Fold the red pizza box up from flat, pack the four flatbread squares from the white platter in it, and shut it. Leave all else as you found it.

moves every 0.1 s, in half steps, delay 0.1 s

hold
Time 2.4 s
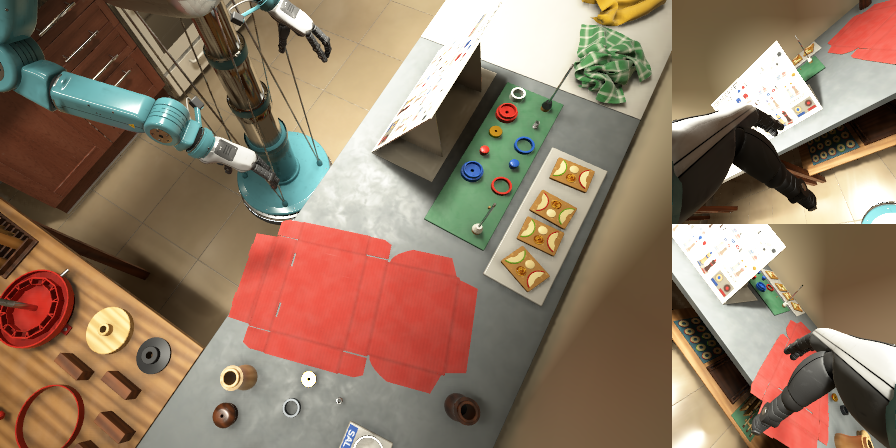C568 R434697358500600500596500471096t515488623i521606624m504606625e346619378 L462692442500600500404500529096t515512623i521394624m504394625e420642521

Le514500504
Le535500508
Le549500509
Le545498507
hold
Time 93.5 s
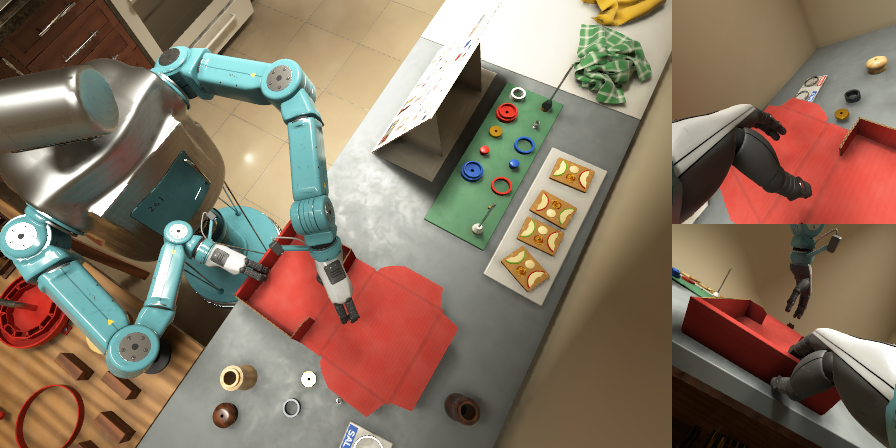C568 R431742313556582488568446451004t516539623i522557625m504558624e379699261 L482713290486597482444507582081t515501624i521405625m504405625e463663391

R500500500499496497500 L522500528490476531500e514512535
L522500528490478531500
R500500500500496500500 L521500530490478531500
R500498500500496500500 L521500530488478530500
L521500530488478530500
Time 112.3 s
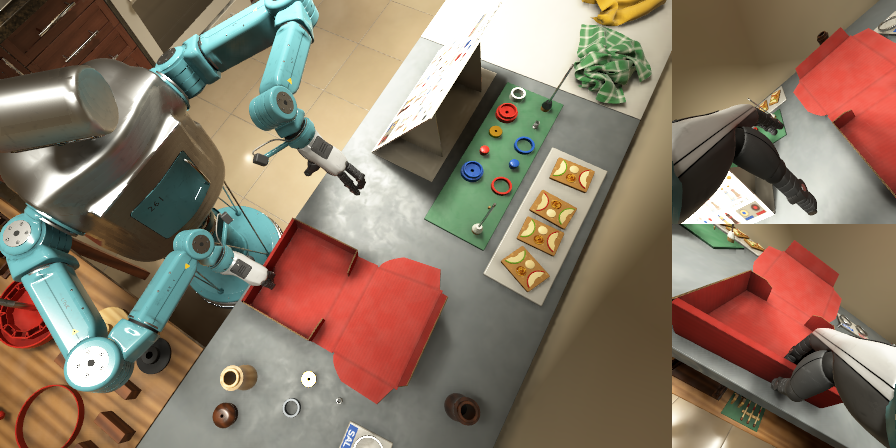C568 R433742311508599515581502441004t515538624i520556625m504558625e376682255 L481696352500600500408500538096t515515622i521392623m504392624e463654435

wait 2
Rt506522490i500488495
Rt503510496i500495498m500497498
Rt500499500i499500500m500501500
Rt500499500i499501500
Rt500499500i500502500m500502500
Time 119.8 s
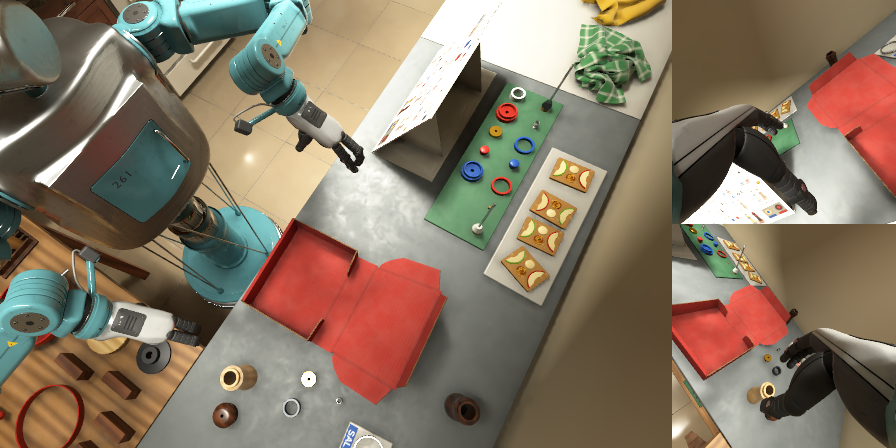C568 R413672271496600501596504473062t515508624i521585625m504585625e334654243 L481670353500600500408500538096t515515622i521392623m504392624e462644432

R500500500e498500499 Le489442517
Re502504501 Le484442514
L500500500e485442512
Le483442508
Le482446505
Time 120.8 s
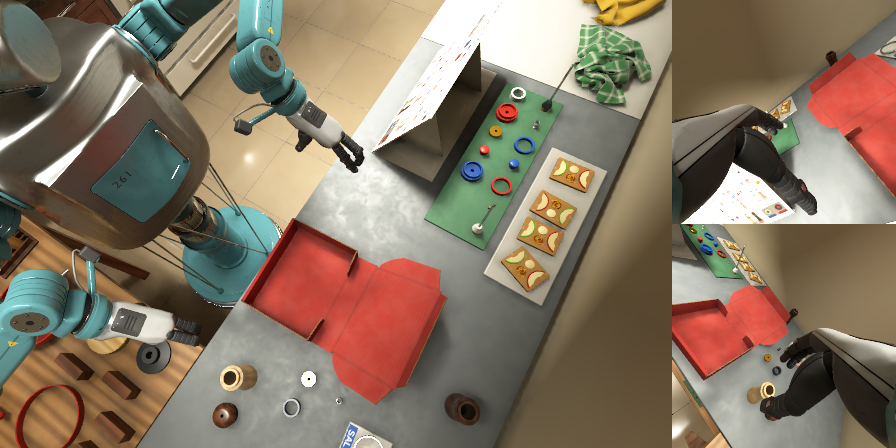C568 R414672271496600501596504473062t515508624i521585625m504585625e335654243 L481670352500600500408500538096t515515622i521392623m504392624e452613435

Le475456491
hold
hold
hold
hold
B500501499
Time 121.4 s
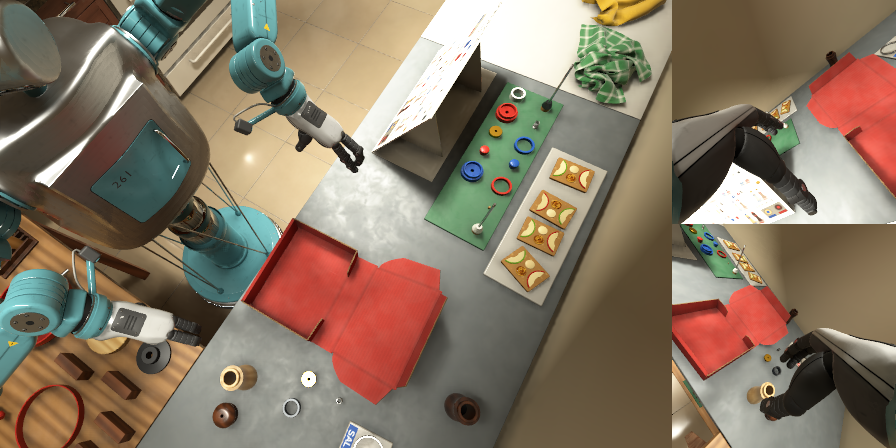C568 R414672271496600501596504473062t515508624i521585625m504585625e335654243 L481670353500600500408500538096t515515622i521392623m504392624e449607434

B499504494
B499510485
B499517475
B499523465
B498529457
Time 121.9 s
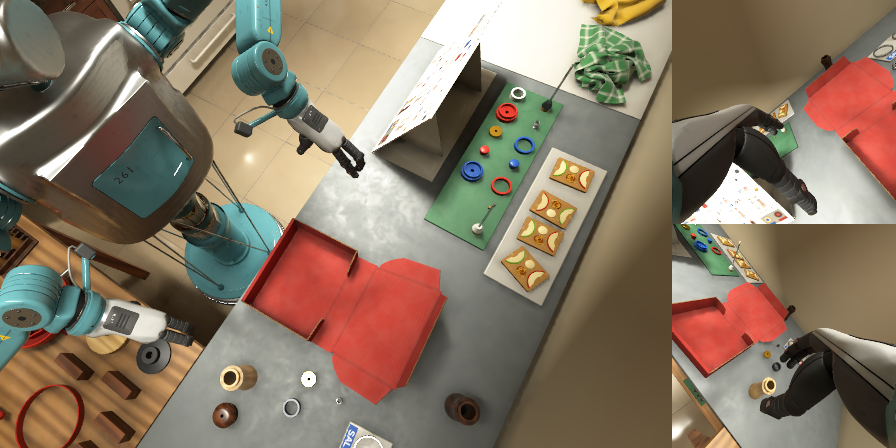C568 R409672272496600501594504466062t515508624i521585625m504585625e328654251 L482670349500600500411500545096t515515622i521392623m504392624e456607432

B498534449
B499539442
B499543436
B499546431
B499548427
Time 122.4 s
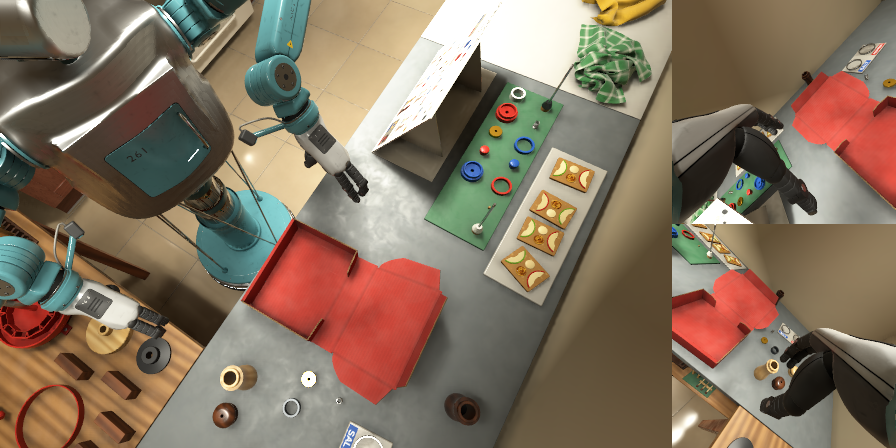C568 R395672279496600502584504446062t515508624i521585625m504585625e312654277 L485670337500600500423499564096t515515622i521392623m504392624e478607424

B499550424
B499552422
B499553421
B500552422
B500550424
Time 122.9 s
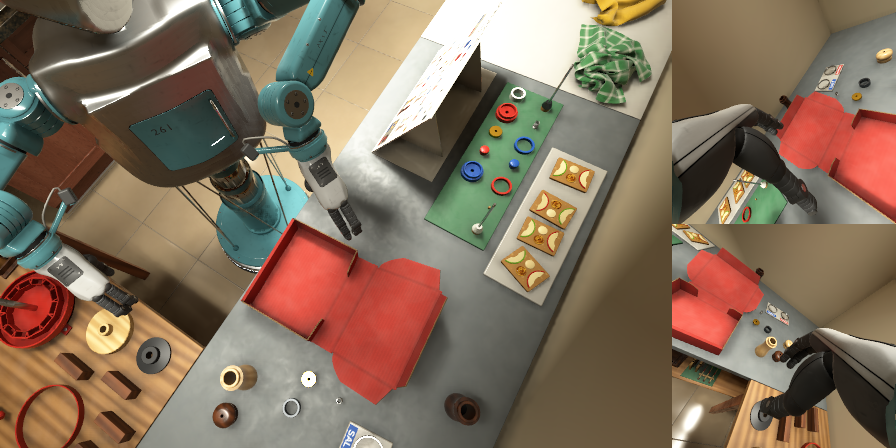C568 R381672292497600503564504423062t515508624i521585625m504585625e300654315 L483670321500600500446500584096t515515622i521392623m504392624e503607406

B499548427
B499546430
B499543436
B499538442
B498533449
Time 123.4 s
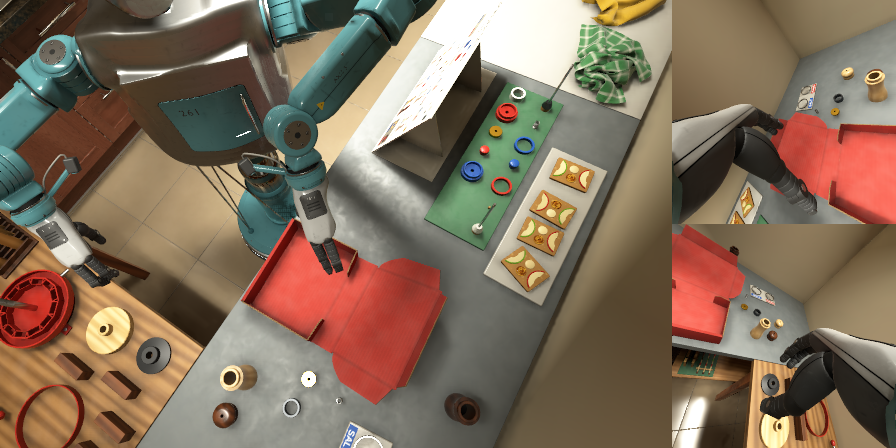C568 R372672306498600504542504409062t515508624i521585625m504585625e300654349 L478670307500600500470499595096t515515622i521392623m504392624e519607385

B498529457
B499523466
B499517474
B499510484
B500504493
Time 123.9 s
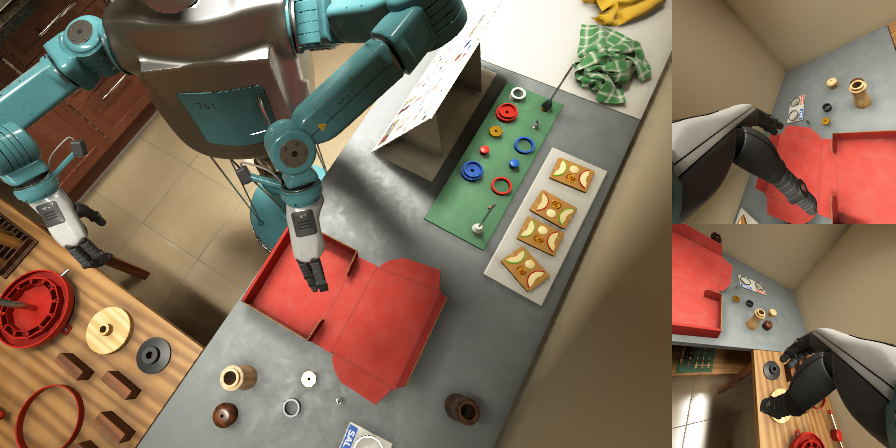C568 R369672314498600504530504405062t515508624i521585625m504585625e303654365 L475670302500600501481499598096t515515622i521392623m504392624e524607374

hold
hold
hold
hold
hold
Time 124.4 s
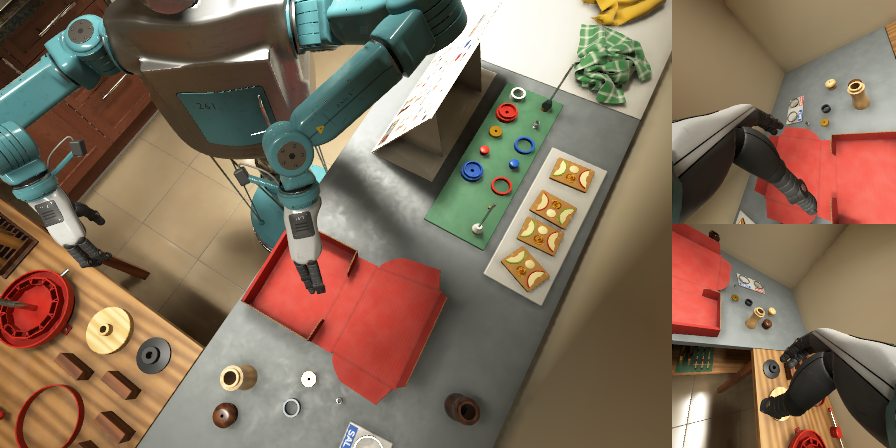C568 R369672314498600504530504405062t515508624i521585625m504585625e303654365 L474670302500600500482500598096t515515622i521392623m504392624e524607373

hold
hold
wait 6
L538508503500496500500t501498501i500501500m500501500e537532509
L578516507500492500500e567562521
L606522508500490500500i500501500m500501501
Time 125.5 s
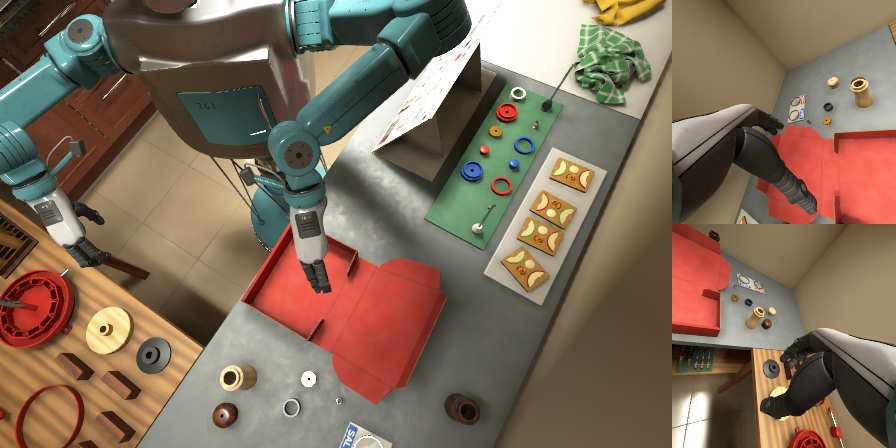C568 R368673314498600504530504405062t515508624i521585625m504585625e303654365 L482672302500600500479500598096t515513622i521393624m504392624e531614375

L611522508500490500500e566558546
L610522510500490500500e561558550
L610522510500490500500
L611522508501490498500
L611524508501490498500
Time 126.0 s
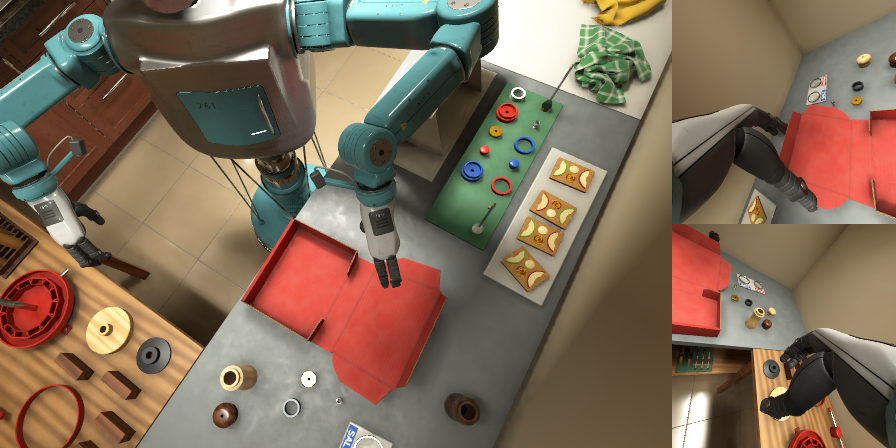C568 R369672314498600504530504405062t515508624i521585625m504585625e303654365 L511677305500600500470499596096t516513623i521394624m504393625e546628388

L608524509500488500500
L610522510498488499500
L611522508498488499500
L611522508500490500500
L609522507501490498500
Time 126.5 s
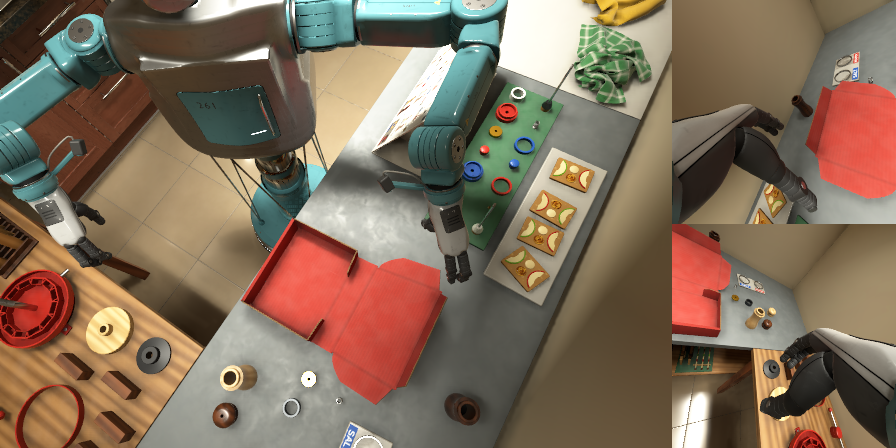C568 R369672314498600504530504405062t515508624i521585625m504585625e303654365 L540683307499600500461500592096t516513623i521394624m504393625e553639400

L608522509501490498500
L610520510498490499500
L611520508498488499500
L611524508500488500500
L608530509501490498500
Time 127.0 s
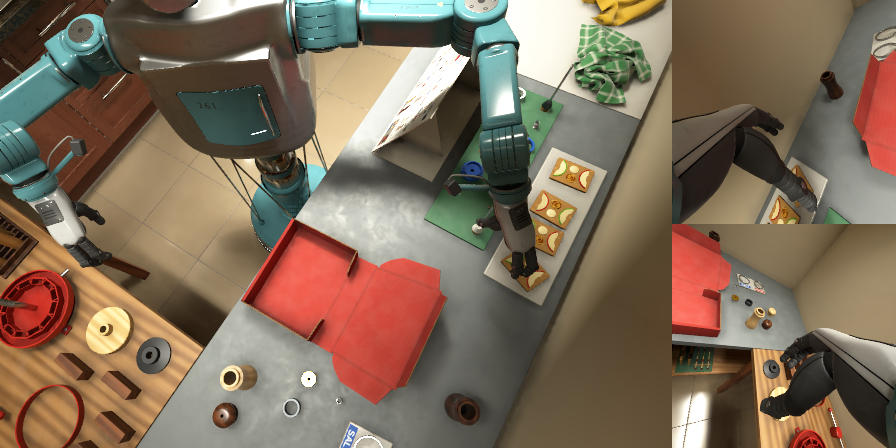C568 R369672314498600504530504405062t515508624i521585625m504585625e303654365 L569689309499600500452499588096t516513623i521394624m504393625e554643403

L596548509499490497500
L581566506498492499500
L563582504500494500500
L553588502500494500500
L546586503
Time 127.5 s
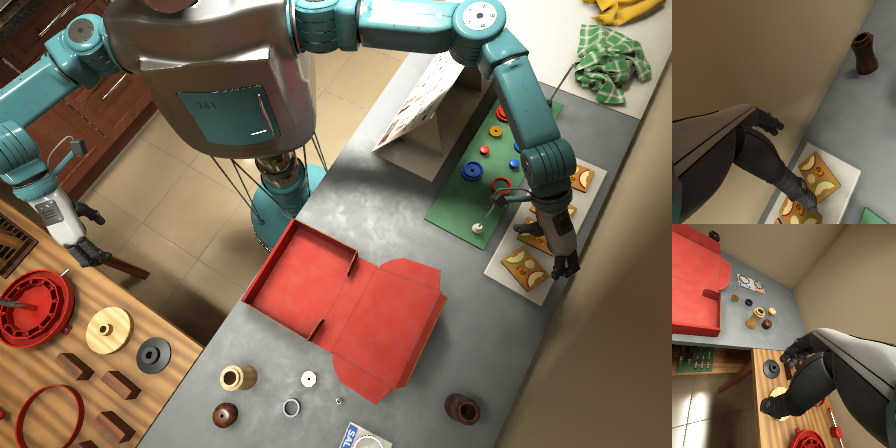C568 R369672314498600504530504405062t515508624i521585625m504585625e303654365 L590707311499600501446499584096t516513623i521394624m504393625e553646398

L538572503498496499500
L522542502
L509516501
hold
hold
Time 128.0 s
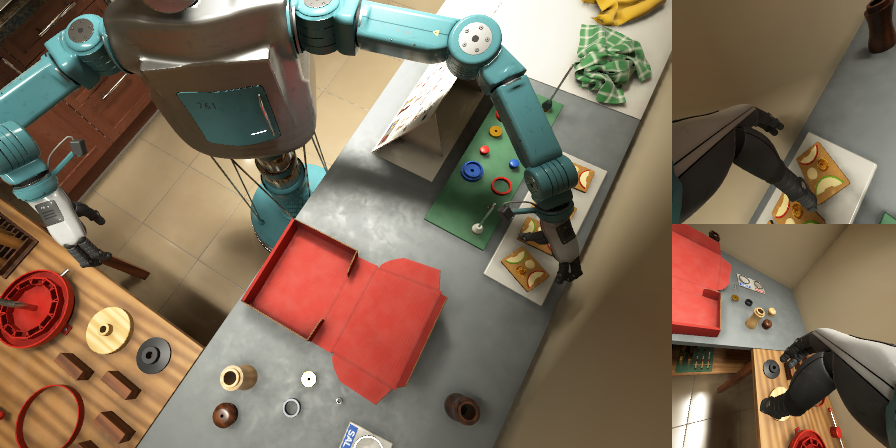C568 R369672314498600504530504405062t515508624i521585625m504585625e303654365 L595717311500600500445500583096t516513623i521394624m504393625e552649394

hold
L499534502t500501500i500499500m500499499
L497568501
L500582500
L500574500
L499546502
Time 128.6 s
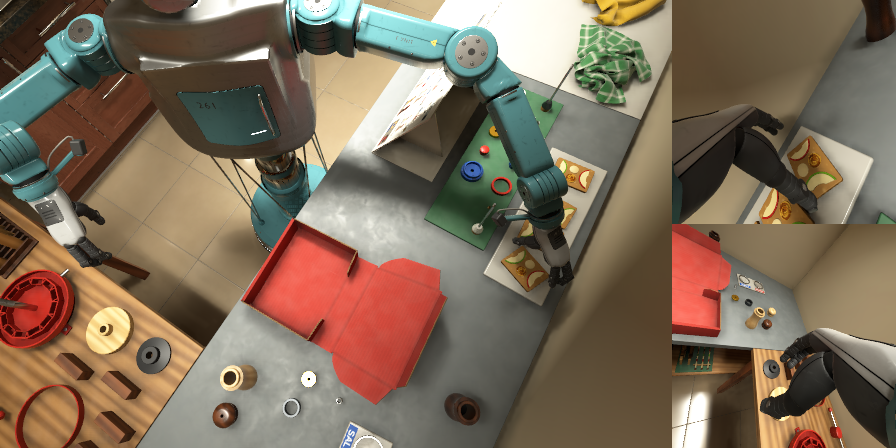C568 R369673314498600504530504405062t515508624i521585625m504585625e303654365 L595730312500600500445500583096t516513623i521392624m504392624e550655390

L500516500
hold
L500500500
hold
L500510500
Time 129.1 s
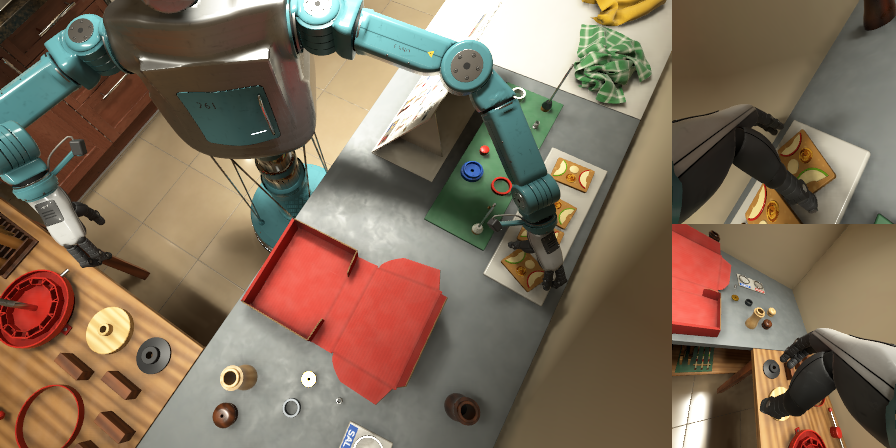C568 R369672314498600504530504405062t515508624i521585625m504585625e303654365 L595734312500600500445500583096t516514623i521393624m504392624e549656389

L500528500
L500538500
L500536500
L500524500
L500512500
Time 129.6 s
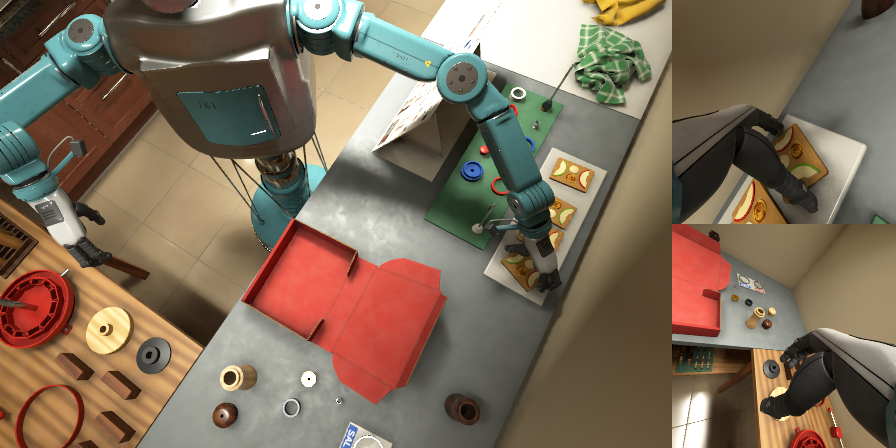C568 R369672314498600504530504405062t515508624i521585625m504585625e303654365 L595742312500600500445500583096t516514623i521393624m504392624e548661386

hold
hold
hold
Lt500493502i500506502m500505501
Lt500488502i500512502m500511501
Lt499488501
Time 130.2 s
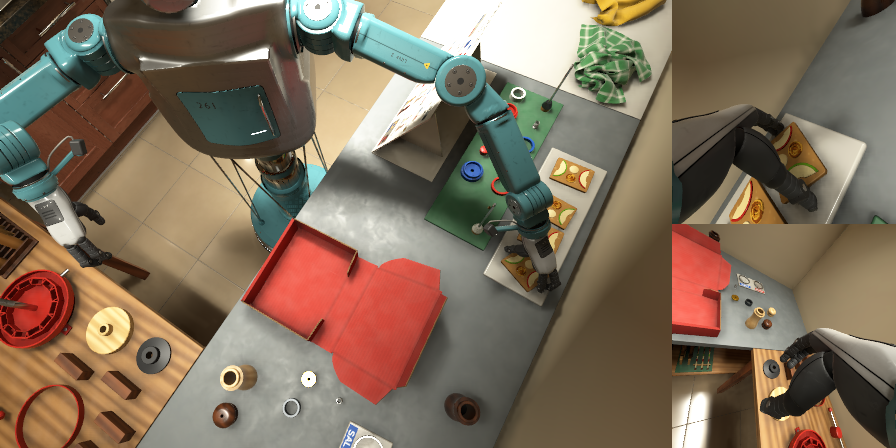C568 R369672314498600504530504405062t515508624i521585625m504585625e303654365 L595742311500600499445500583096t516508624i521398625m504395624e547661386

Lt499494500i500504500m500507501
Lt500500501i500499500m500506500
Lt500495501i500504501m500502501
Lt501490502i499507502m500503501
hold
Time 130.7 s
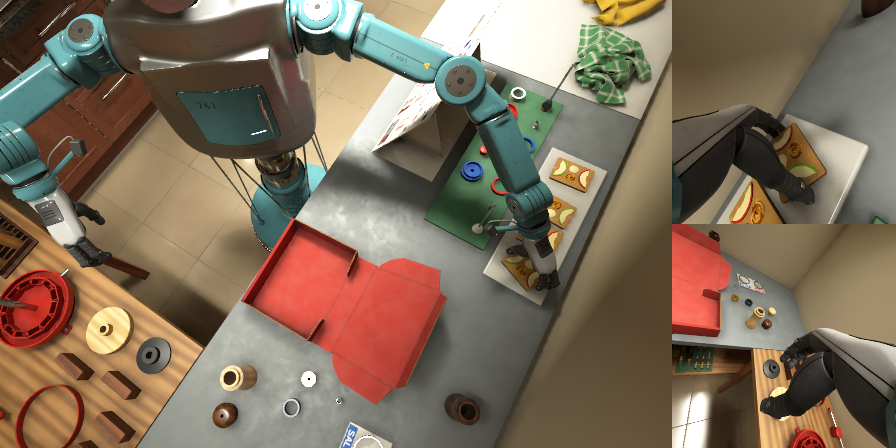C568 R368672314498600504530504405062t515508624i521585625m504585625e303654365 L595742311500600499445501583090t515505624i521401625m504400625e547661386

Lt500491501i500506501m500503501
hold
hold
hold
hold
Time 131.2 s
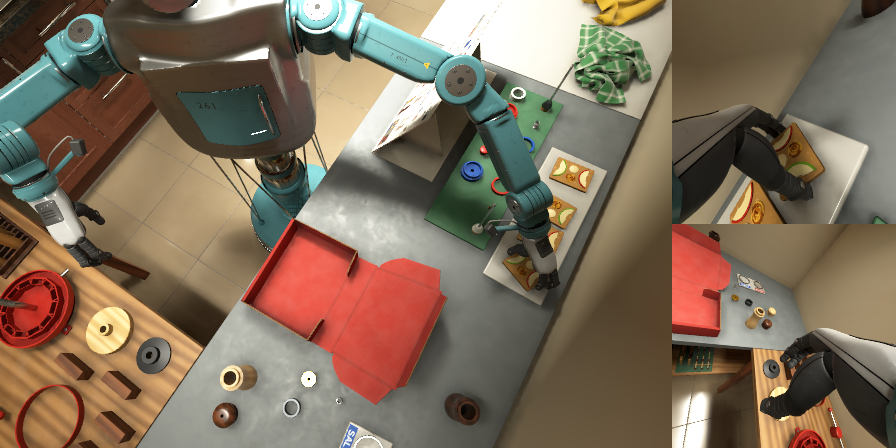C568 R368672314498600504530504405062t515508624i521585625m504585625e303654365 L595742311500600499445501583087t515503625i522402626m504401625e548661386

L500470500
L500436500
L502406501
L501396503
L493392500
